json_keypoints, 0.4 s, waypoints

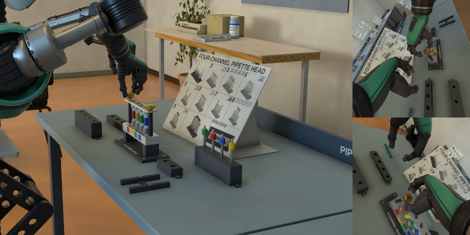R 470 83 172, 1 -3 -100, 87 49 0, 37, tips 15 20 125, 24 73 126, 6 72 125, -10 40 66, -22 39 59. L 490 218 217, 0 -1 -100, -49 87 -1, 37, tips 15 -21 125, 23 -73 125, 6 -72 126, -10 -40 66, -21 -39 60. Base. Camera -206 -1621 548, 43 87 -24, 90 -44 0
{"right": {"points": [468.2, 86.4, 292.3, 444.9, 69.0, 172.4, 494.8, 97.2, 172.4], "thumb": [14.8, 20.3, 124.7], "index": [24.2, 72.9, 125.6], "middle": [6.5, 72.5, 125.2], "ring": [-9.7, 40.2, 65.6], "little": [-21.6, 39.1, 58.9]}, "left": {"points": [490.0, 219.6, 336.7, 475.9, 243.1, 216.5, 503.8, 193.8, 216.9], "thumb": [14.8, -21.0, 124.7], "index": [23.4, -72.8, 125.5], "middle": [6.0, -72.4, 125.9], "ring": [-9.6, -39.9, 65.7], "little": [-21.1, -39.4, 59.7]}, "base": [0.0, 0.0, 0.000]}

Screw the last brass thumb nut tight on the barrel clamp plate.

{"right": {"points": [468.8, 63.9, 332.8, 445.6, 46.5, 212.9, 495.6, 74.7, 212.8], "thumb": [14.8, 20.4, 124.7], "index": [24.1, 72.9, 125.6], "middle": [6.4, 72.2, 125.1], "ring": [-9.8, 40.2, 66.0], "little": [-20.7, 38.7, 59.2]}, "left": {"points": [482.6, 172.3, 335.5, 464.1, 193.0, 215.3, 500.5, 149.2, 215.7], "thumb": [14.9, -20.7, 124.7], "index": [23.3, -72.9, 125.4], "middle": [6.9, -71.7, 125.8], "ring": [-9.6, -39.8, 65.6], "little": [-20.9, -39.4, 59.9]}, "base": [-0.3, 0.1, 0.000]}
